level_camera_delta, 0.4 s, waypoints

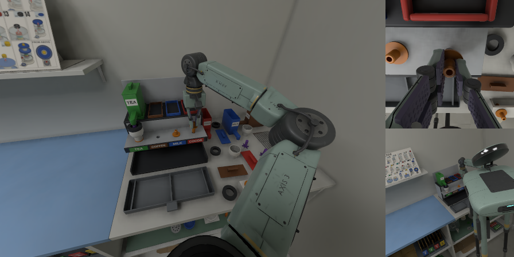R 5 344 485, 0 100 0, 98 0 20, 13. Base. Head 13 38. Camera 547, 0 62 79, 100 0 0

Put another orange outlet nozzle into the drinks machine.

R500525500500500500496 B500500500 E500500
